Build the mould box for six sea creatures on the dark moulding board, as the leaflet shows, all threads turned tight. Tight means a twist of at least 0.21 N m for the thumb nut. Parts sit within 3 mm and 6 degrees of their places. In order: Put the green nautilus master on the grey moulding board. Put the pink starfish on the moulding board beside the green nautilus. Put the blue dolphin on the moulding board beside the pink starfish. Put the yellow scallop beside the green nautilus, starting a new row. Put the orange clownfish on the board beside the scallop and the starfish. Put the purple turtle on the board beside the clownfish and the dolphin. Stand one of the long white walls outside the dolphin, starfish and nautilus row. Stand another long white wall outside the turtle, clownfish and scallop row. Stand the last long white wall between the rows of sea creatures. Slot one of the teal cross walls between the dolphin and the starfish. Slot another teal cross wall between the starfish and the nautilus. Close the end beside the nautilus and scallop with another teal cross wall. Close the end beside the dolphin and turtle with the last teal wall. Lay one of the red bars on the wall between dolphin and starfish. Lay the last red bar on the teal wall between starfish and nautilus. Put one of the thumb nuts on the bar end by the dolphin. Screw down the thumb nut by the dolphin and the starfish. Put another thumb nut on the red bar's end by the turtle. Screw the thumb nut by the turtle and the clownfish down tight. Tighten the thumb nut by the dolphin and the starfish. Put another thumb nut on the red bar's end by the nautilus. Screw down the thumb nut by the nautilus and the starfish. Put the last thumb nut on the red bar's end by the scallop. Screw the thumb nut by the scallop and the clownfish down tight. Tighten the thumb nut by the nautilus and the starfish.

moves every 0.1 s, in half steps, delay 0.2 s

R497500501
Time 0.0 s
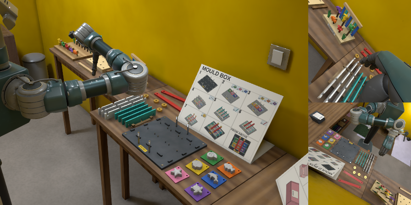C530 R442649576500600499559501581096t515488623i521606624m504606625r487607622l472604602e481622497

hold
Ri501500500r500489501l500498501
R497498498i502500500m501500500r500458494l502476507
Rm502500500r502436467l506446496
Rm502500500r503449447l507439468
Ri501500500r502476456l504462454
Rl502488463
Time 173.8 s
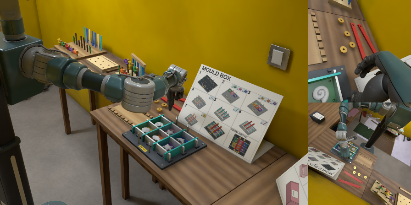C530 R521681556498600499516502599034t515522624i524571625m507572625r490540566l479539560e487617460

R503540622502554494500
R503540622503556495500
R503540622503556495500
R502540616503552495500e486540636
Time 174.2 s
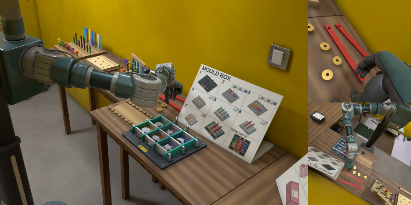C530 R522689581500600501550500586034t515522624i524571625m507572625r490540566l479539560e492625480

R501540593502542497500e479532617
R502536564501532498500
R502528528499518497500
R502516508499508497500
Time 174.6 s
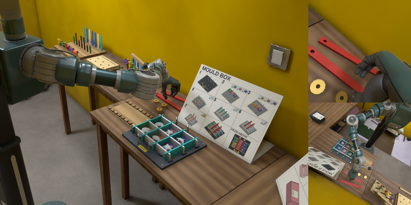C530 R522697604502600503576497565034t515522624i524571625m507572625r490540566l479539560e490632506

R499508497
hold
hold
hold
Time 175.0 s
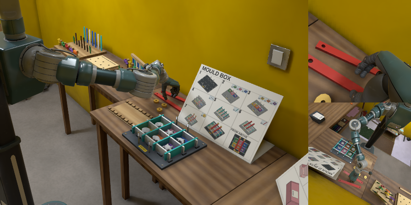C530 R523701608503600503581496558034t515522624i524571625m507572625r490540566l479539560e488635512

R497518498
R495536497502500501500
R495540497
R497524498
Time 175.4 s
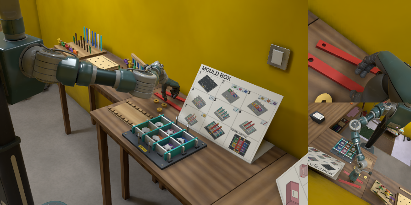C530 R523703608503600502581497558034t515522624i524571625m507572625r490540566l479539560e488635512

R498512499
hold
hold
Rt501501500i500498500m500497500
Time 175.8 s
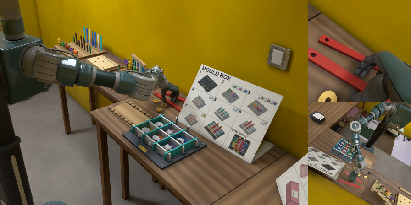C530 R523707608502600503581496558034t514522624i524571625m507572625r490540566l479539560e487638513

Rt501503500i500495500m500495500
Rm500495500
Rt501504500i500495500m500495500
Ri500495500m500495500
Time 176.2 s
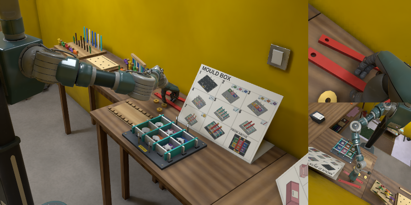C530 R523707608502600503581497558030t514522624i524568625m506568625r490540566l479539560e487638513

Rt501504500i500495500m500495500
Rt501505500i500495500m500494500
Ri500495500m500494500
Rt501506500i500495500m500494500
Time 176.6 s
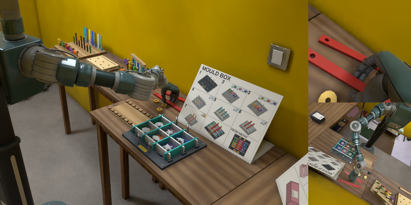C530 R523707608502600503581497558024t514523624i524562625m507562626r490540566l479539560e487638513

Rt501507500i500495500m500494500
Rt501502500i500494500m500500499
Rt501509498i499497499m499497498
Rt502518495i498494497m499493496r500500497l500500498
